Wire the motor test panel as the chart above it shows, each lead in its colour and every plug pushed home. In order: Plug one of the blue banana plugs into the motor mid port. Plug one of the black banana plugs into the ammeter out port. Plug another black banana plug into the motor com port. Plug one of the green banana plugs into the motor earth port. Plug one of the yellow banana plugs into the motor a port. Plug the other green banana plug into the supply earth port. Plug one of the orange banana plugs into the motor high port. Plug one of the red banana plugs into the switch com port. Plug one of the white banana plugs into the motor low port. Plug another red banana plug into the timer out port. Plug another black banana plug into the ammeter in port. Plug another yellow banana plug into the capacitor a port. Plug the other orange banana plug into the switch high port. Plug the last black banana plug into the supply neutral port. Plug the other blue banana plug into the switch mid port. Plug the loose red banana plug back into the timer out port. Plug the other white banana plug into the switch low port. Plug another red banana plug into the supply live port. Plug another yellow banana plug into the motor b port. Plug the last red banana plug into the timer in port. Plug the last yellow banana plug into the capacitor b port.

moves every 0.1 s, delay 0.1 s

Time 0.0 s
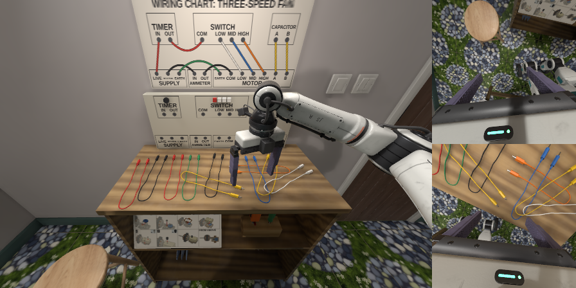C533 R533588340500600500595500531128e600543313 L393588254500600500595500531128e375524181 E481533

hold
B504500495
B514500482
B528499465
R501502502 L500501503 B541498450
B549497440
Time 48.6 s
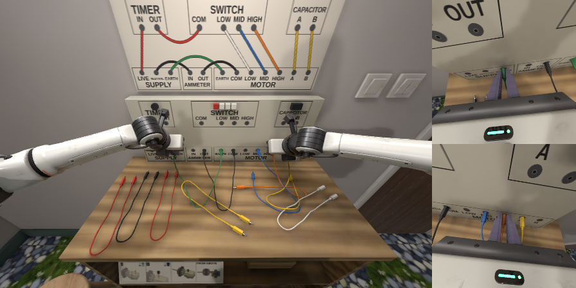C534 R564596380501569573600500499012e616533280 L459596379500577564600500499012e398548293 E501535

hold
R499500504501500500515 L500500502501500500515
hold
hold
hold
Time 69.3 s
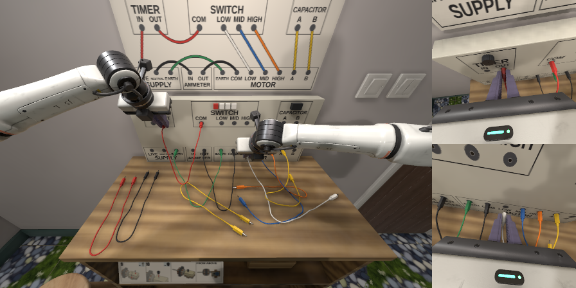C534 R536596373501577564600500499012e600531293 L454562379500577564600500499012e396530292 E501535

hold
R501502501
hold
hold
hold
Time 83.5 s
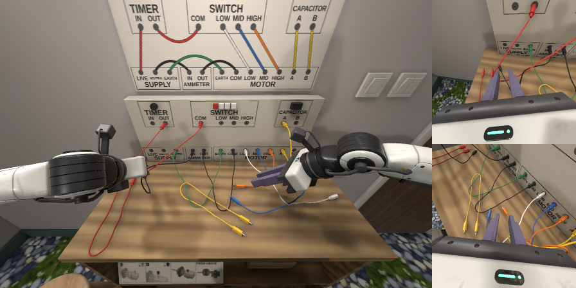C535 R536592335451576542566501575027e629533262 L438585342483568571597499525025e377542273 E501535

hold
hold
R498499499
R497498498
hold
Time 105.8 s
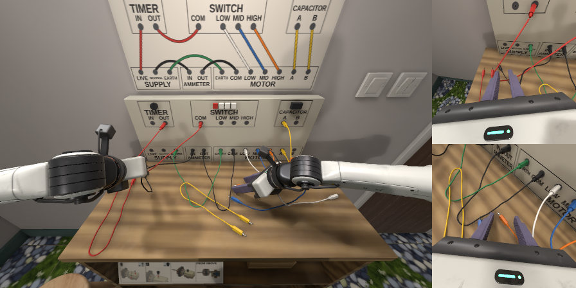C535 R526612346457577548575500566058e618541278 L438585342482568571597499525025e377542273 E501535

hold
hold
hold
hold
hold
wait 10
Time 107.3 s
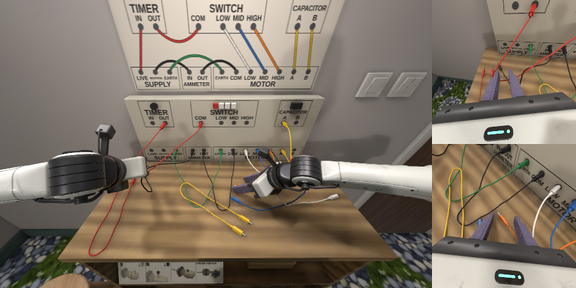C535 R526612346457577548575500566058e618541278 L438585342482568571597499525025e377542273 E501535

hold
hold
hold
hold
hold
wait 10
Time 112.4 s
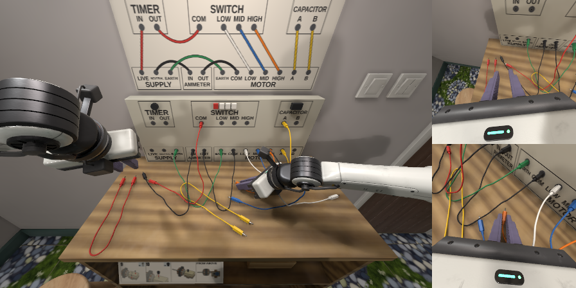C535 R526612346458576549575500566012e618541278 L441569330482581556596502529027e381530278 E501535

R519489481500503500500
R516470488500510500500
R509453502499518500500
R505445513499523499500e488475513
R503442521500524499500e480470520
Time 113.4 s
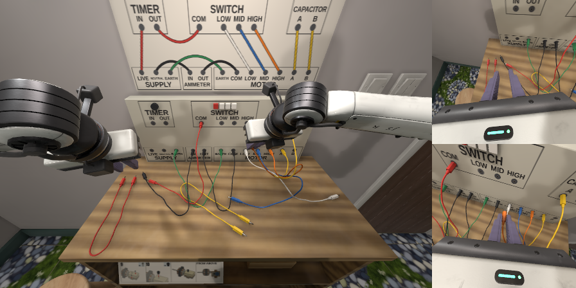C535 R534568361496577563600500506012e603518288 L441570330481581556596502530027e381530278 E501535

R500488532
R500497519502501500500
hold
R500500500
hold
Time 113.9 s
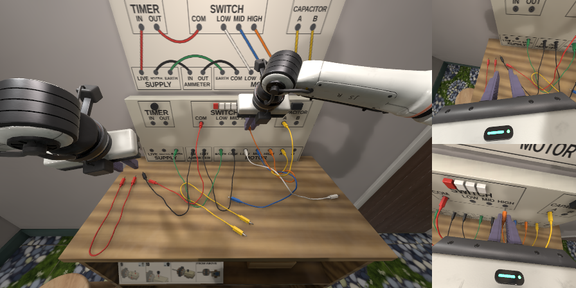C535 R534562372501576564600500499012e598517290 L441570330481581556596502529027e381530278 E501535

hold
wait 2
R501501501
hold
R501501501
hold
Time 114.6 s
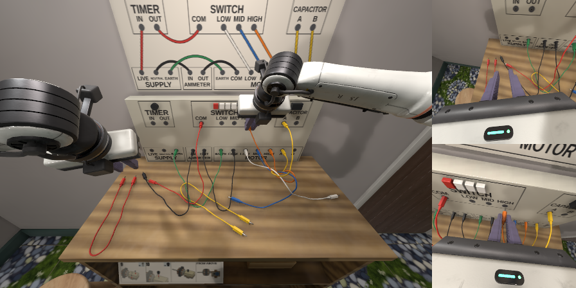C535 R534563372501576565600500499012e598518290 L441570330481581556596502529027e381530278 E501535

hold
R499500502
R498500504
R498500507
R500499508
R500499505
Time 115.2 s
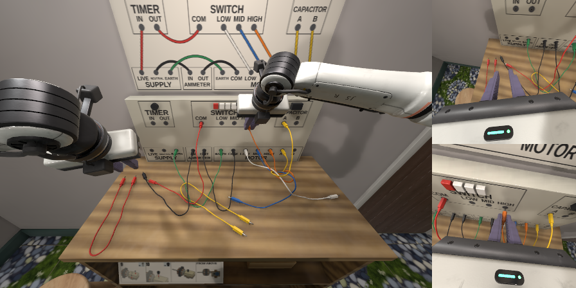C535 R534563374501576564600500499012e597518291 L441570330481581556596502530027e381530278 E501535

R501500504
hold
hold
R501500507
R501500512
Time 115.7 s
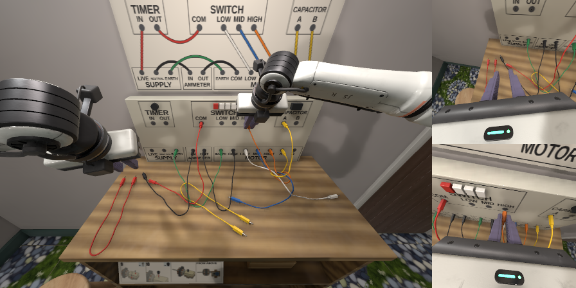C534 R534563375501577564600500499012e597518292 L441570330481581556596502529027e381530278 E501535

R501500513
R501501514
R501501510
R501500504
hold
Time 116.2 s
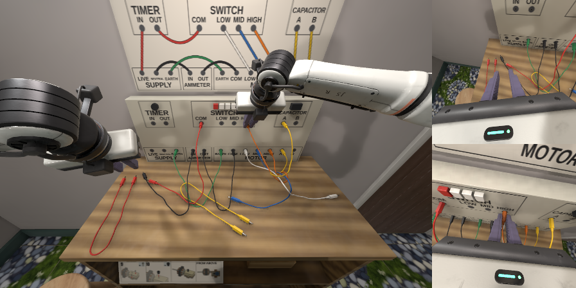C534 R534563378501577563600500499012e595518293 L441569330481581556596501529027e381530279 E501535

hold
R501499504501500500500
hold
hold
R500500504501500500515
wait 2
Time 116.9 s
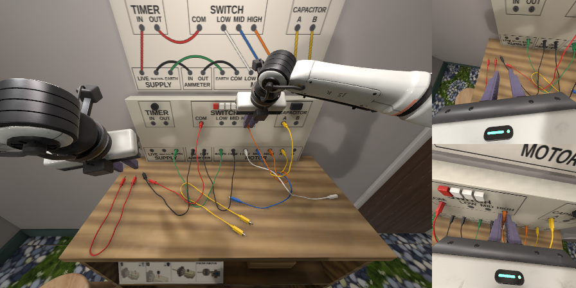C534 R534563378501577563600500499012e595518293 L441569330481581556596502529027e381530278 E501535

hold
R500498498 L499502501
R500490486 L497511509501497500500
R500484473 L493522520501493500500
R496487460 L490533529502489500500
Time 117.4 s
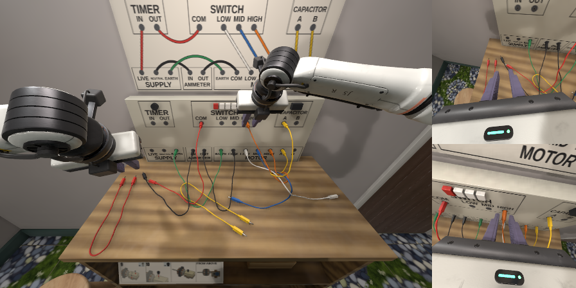C535 R534559372501577564600500499027e597516290 L440575334479581555594501534027e382532279 E501535

R491496450500498500500 L487540534503487501500
R488511445500494500500 L486543536504487501500
R487525446500490500500 L487542536504488501500
R489537455499482500500e524515488 L489534529503490501500
R493546465499475500500e533524482 L492524521502493501500
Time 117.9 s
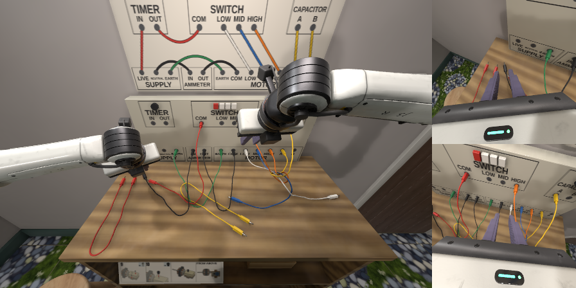C535 R528567345490576564599500516027e608518284 L433596352465577552583501555027e388542286 E501535

R497549471499472500500 L497513511501496500500
R497548473499471500500 L499504504
R497546475500471501500
R498543476500473501500
R499535480500478500500
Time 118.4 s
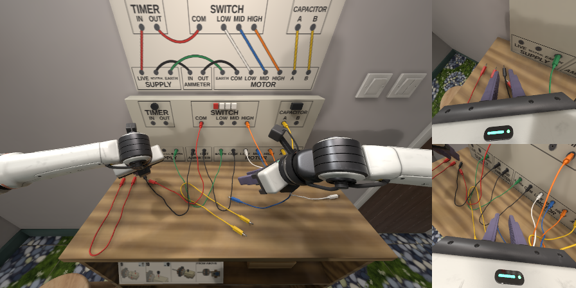C535 R526590332461576552580500560027e622532274 L432599355463577552581500558027e390544287 E501535

R500525485500484500500
R500513492500491500500
R500504498
hold
hold
hold
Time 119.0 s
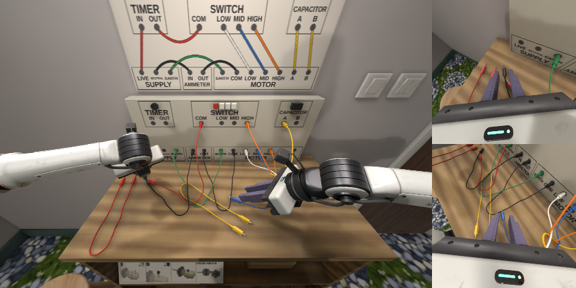C535 R526599327451576543566500575027e627537267 L432599355463577552581500558027e390544287 E501535

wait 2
R492515506499499499503 L495515506501501500500
R484529511498498499500 L490529512501503500500
R485532510499498499500e484510520 L490532511
R491525506 L495524507
R497514502 L499512503
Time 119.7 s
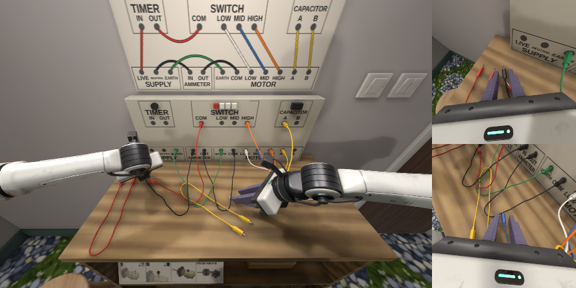C535 R521609330451577541564500576027e622540274 L429609359464577553583500556027e389547286 E501535

hold
hold
hold
hold
R500502500499500500470
hold
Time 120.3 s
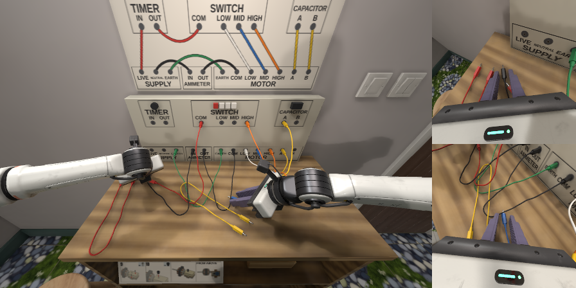C534 R520612331451577541564500577030e620542276 L429612360464576554583500556027e389549286 E501535

hold
hold
hold
R500502499500500500500
hold
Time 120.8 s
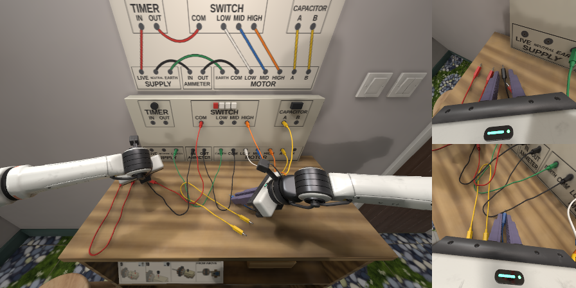C535 R520612331451577541564500577012e620542276 L429612360464576554583500556027e389549286 E501535

hold
hold
L499501500
hold
hold
L499501500500500500473
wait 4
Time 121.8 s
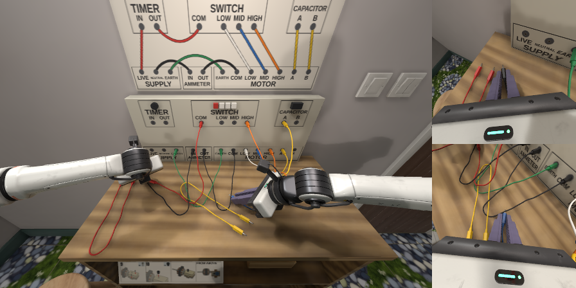C534 R520612331451577541564500577012e620542276 L428612360464576554583500556012e389549286 E501535

hold
R506500495 L502493500500501500500
R516497487 L503477498500502500500
R518485483500502500500 L507463498500506500500
R510465487500504500500 L514459501500514500500
R501453498499510500500 L520467506500521500500
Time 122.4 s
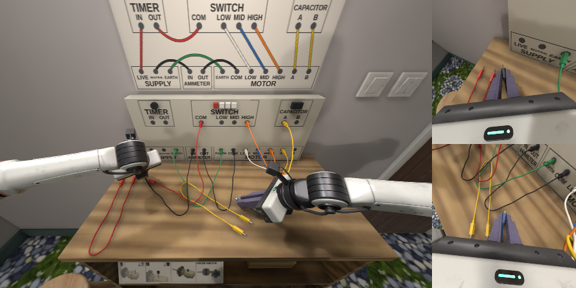C535 R525609326451576542565500576012e625540270 L430603359467576555585500552012e387545285 E501535

R495451511499519500500 L525479511500527500500
R494454521500525500500e475475528 L527489516500528500500e492492493
R494458526500528500500 L525495521500527500500
R494461529500530500500 L519503524500520500500
R494462529500530500500 L509512526500509499500
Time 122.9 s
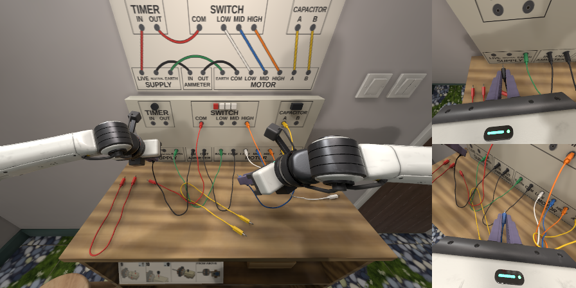C535 R523583335472577558591501542012e613526282 L444593367497577564600501504012e384540282 E501535

R495463535500528500500 L502512520
R496466545501524500500 L500506509501500500500
R497472553501516500500
R498481556501508500500
R500489552501503500500
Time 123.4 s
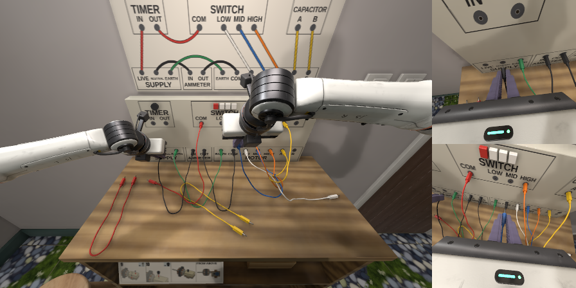C535 R521565358499578563600501500012e592517293 L446596373500576565600500499012e386542284 E501535

R500495542
R500498527
R501500512
L500500500
hold
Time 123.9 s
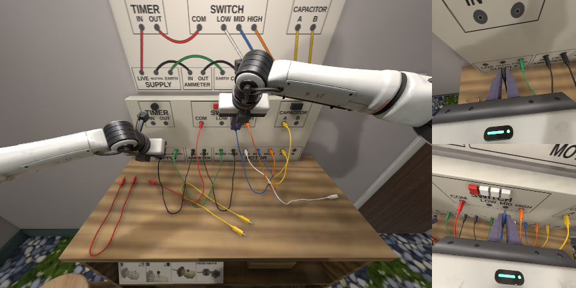C535 R521563374500577564600501499012e587518296 L446596373500576565600500499012e386542284 E501535

R500501500500500500500
hold
hold
R500500502 L500500503
R500500505 L500500506
R500500508 L501500509
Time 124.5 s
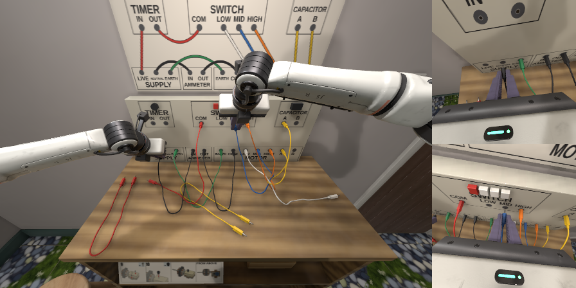C535 R522563374500577564600501499012e587518296 L445596374500576565600500499012e386542285 E501535

R500500509 L500500509
L500500506
hold
hold
R500501508 L499500507
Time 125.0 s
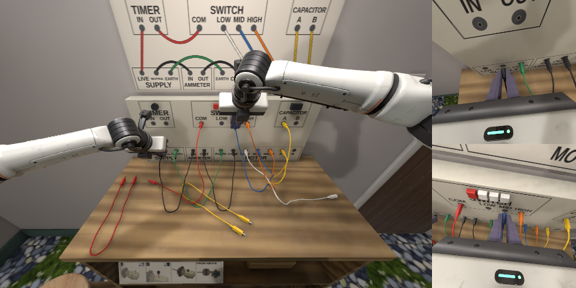C534 R521563377500577564600501499012e586519297 L446596377500577564600500499012e388542286 E501535

R500501513 L499500512
R500501514 L499501514
R500501515 L499501515
R500501511 L499501511
R500501505 L500500505
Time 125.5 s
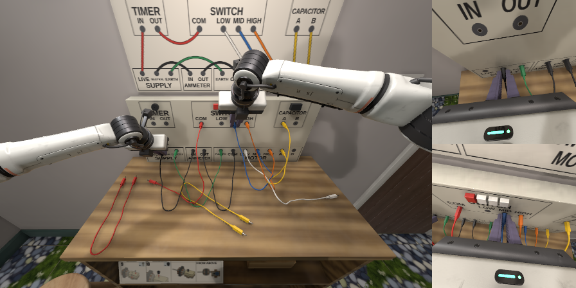C534 R521563380501578563600500499012e584519298 L446596380500577563600500499012e389542288 E501535

R500501504 L500500504
hold
hold
R500501504501500500515 L500500505501500500515
hold
hold
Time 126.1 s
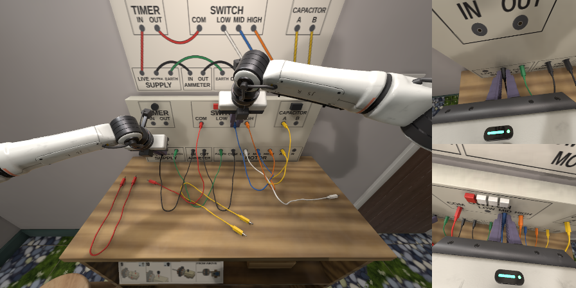C534 R521563379501577563600500499014e584519297 L446596379500577563600501499012e389542287 E501535

hold
hold
hold
R501495493 L500495492
R501488481 L500486479
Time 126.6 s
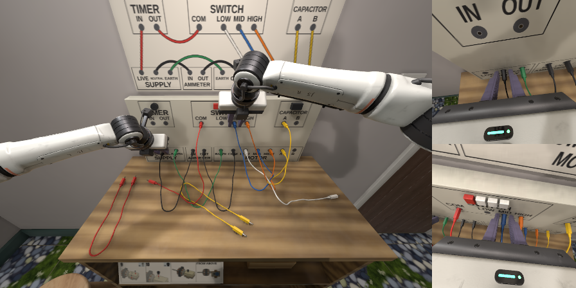C535 R522563379500577564600500499027e585519296 L446596380500577564600500499027e389542286 E501535

R502484466500501500500 L500481464
R505486455500503500500 L500482450500499499500
R510495448500505499500 L499488445499494499500
R515506444499507499500e519490488 L498497447498486500500
R522514444499510500500 L498504461497478500500
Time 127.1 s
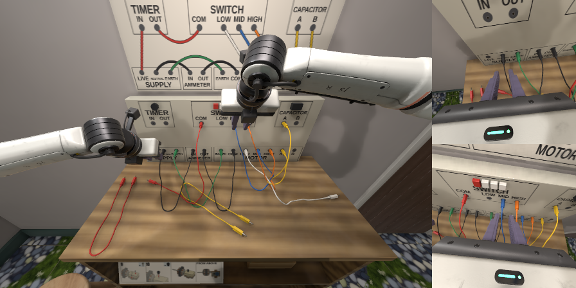C534 R524557360503576565600500495027e592514292 L445589359499576564600499503027e381539279 E501535

R528518446499513500500 L498509480496473500500
R537523457499516500500 L498512494496470499500e531499532
R548527473499519500500 L499512499496469499500
R557531486499522500500 L499511500497470499500
R560532495499523499500 L500511499497470498500
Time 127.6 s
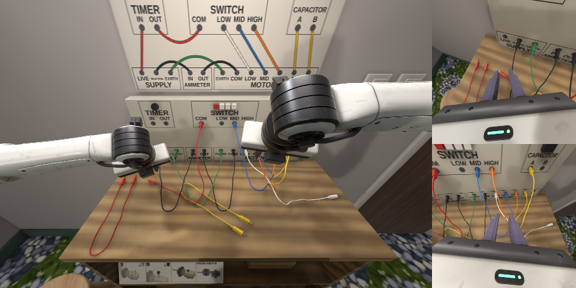C535 R544569335521576561594501466027e606516285 L444594348468581550583500555027e396540293 E501535

R559531498499524499500 L500511499498471498500
R559530498499524500500 L500511498498472498500
R559530498500523500500 L500509498499475498500
R558530497500523499500 L501507499499481498500
R556529497500522499500e516513486 L501504500500488499500e514449505
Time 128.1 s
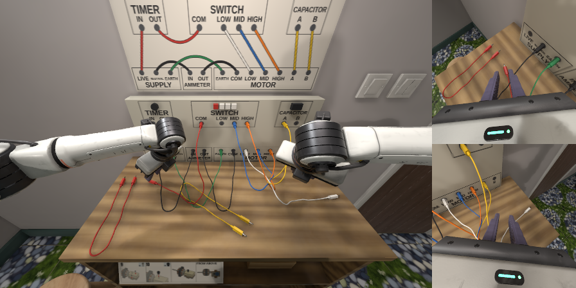C535 R577586333546576545570501428027e618527277 L444599348451584524545500589027e409544300 E501535

R555528497500522499500
R549525497500519500500 L497498500
R537520498500515500500
R523511499500509499500
R510505499
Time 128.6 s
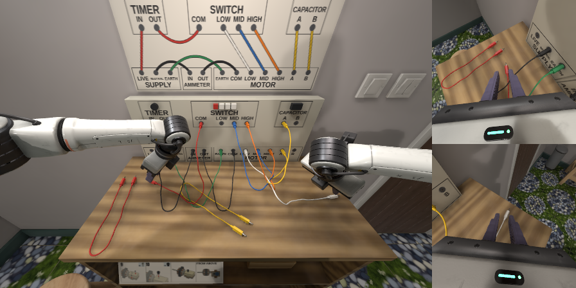C535 R602599331559576526541500409027e623532272 L444600348450584521538500592027e412531300 E501535

R502501499500501500500
hold
hold
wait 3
L500500500500500500479
hold
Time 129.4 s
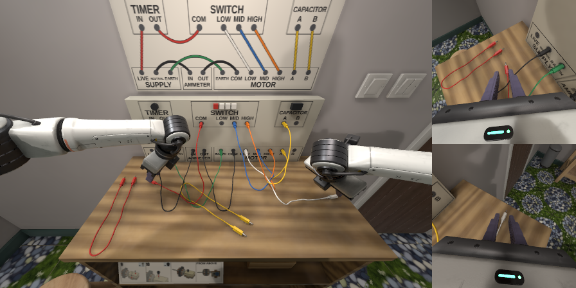C535 R604600331560576525539500408027e623533272 L444600348450584521538500592027e412531301 E501535

hold
hold
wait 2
L498504502
L496512505499499499500
L494518508
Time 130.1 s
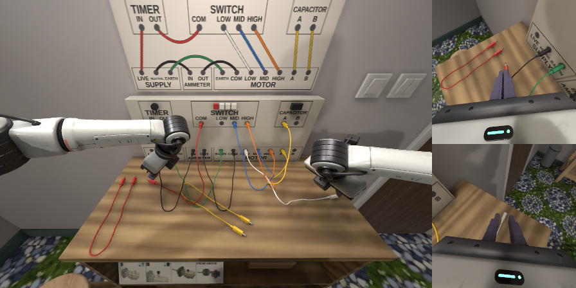C535 R604600331560576525539500408027e623533272 L444601348450584521538500592002e411532301 E501535

L493519509499500499500
L495514506500500499500
L498506503
L500501500
hold
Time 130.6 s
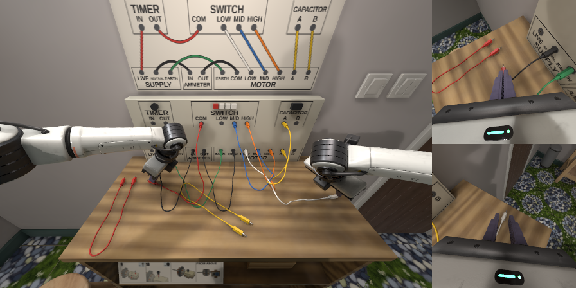C535 R604600331560576525540500408027e624533272 L441608352451585520537500593002e411535301 E501535

hold
hold
L500500500500500500525
hold
hold
hold
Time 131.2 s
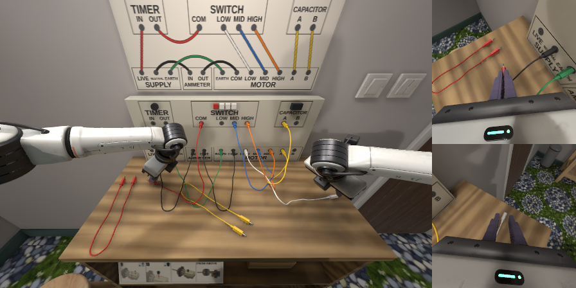C535 R604600331560576525539500408027e623533272 L441608351451585520537500593015e411535301 E501535

R501501501500501500500 L499502500
R504506502500506500500 L497509501
R507513502500511500500 L495516502
R509519503500514501500 L497513502
R510522504500515501500
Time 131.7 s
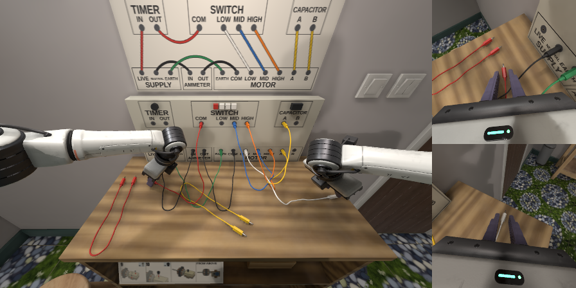C535 R606604332562576518529500404027e621535275 L440613352451585520537500593027e411537301 E501535

R508522503500510500500 L500501501
R505518502500504500500
R502510501
hold
hold
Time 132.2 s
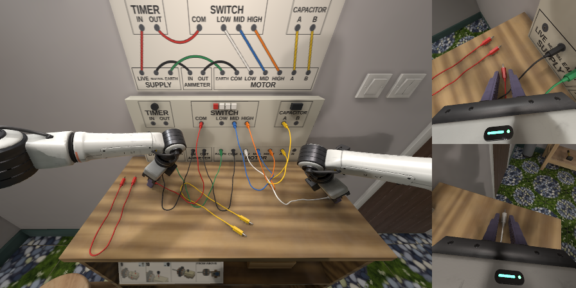C534 R609612333564577510516500401027e619538278 L440613352451585520537500593027e411537301 E501535

hold
hold
R500501500500500500473 L500501501500500500473
hold
hold
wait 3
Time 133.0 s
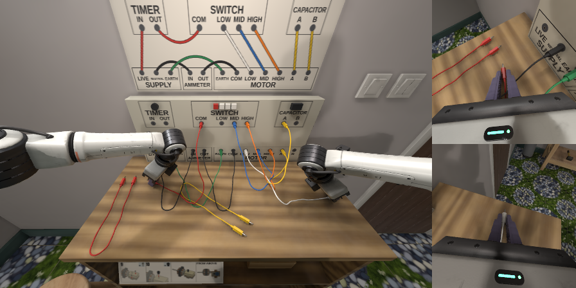C534 R609612333564576510516500401012e619538278 L440613352451585520537500593012e411537301 E501535

R497494500501498500500 L500493499500501500500
R492480498500496500500 L501480497500503500500
R486467496500494500500 L503465495500507500500
R478461496500491500500e499479499 L505456494500512500500
R466463500500487500500e492472505 L506457495500518500500
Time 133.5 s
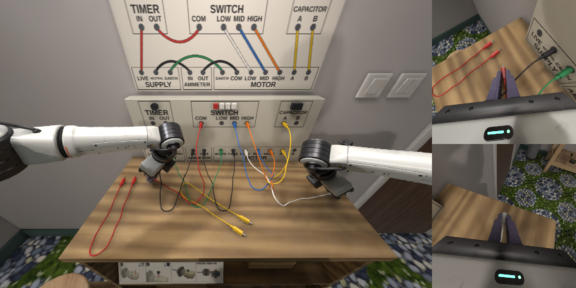C535 R604602332562577515523500403012e620532276 L441602350453585524545500589012e407530298 E501535

R452471505499481500500e484475512 L509465497499523500500
R443477509499477500500e479479516 L510472497499526501500
R440480510500476500500e475475516 L511474498500527500500
R439480510500476500500e474476515 L511474498500527500500
R438481509500475500500e475483513 L511475497500527500500
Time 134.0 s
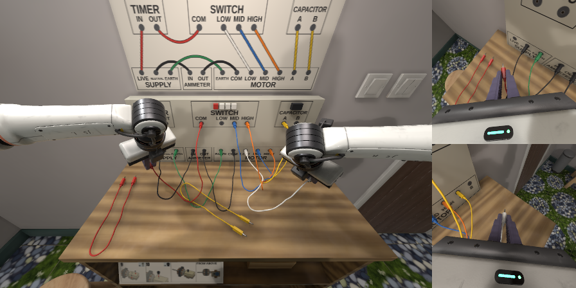C535 R576588336552576538559500419012e608519284 L446584348469585543580500559012e397522291 E501535

R438481510500475501500 L512475497500527500500
R438480509500475501500 L511474498499527500500
R438480509500475501500 L511474509499526500500
R437481509500475501500 L510474525500523500500
R437481510500475500500 L508478539500517500500
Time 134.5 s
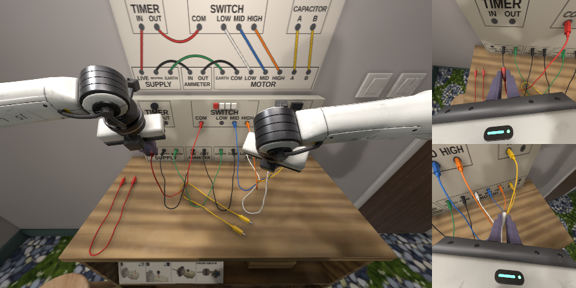C534 R545577341531577556587500451012e597513290 L452570349491585552599500517012e389519284 E501535

R438480510500476500500 L504484547500510500500
R444480519500478501500 L501490545501505500500e516496513
R455481534500482501500 L500496537
R469484545501487501500 L500498524
R482487551501492501500 L500501510
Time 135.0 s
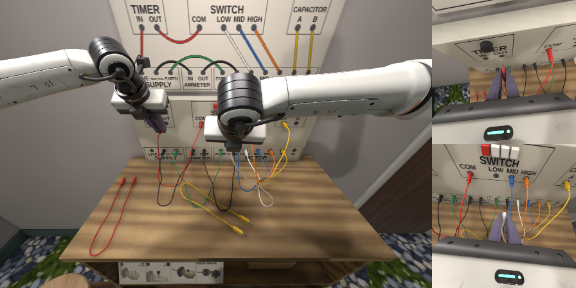C535 R514567351506577563600499491012e583510294 L454563371501585552600500499012e396518289 E501535

R491490547501496501500 L500500502
R497495538
R501499525
R503500512
hold
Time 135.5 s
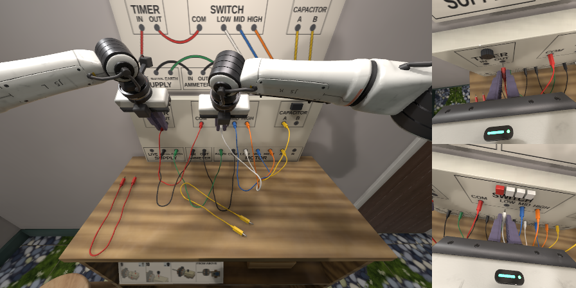C535 R508563372500577564600500499012e576513297 L454563373500585553600500499012e397518290 E501535

hold
hold
R500501500
hold
hold
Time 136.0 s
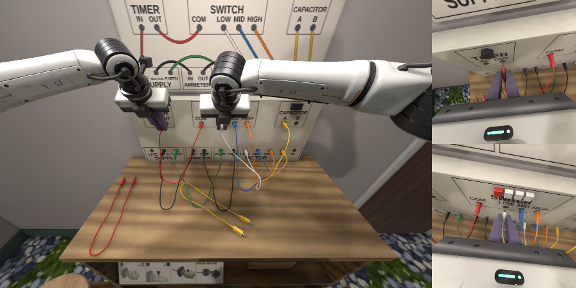C535 R509563373500577564600500499012e576513297 L454563373500585553600500499012e397518290 E501535

hold
hold
hold
R501500502 L500500502
R501500505 L500500505
R501500508 L500500507
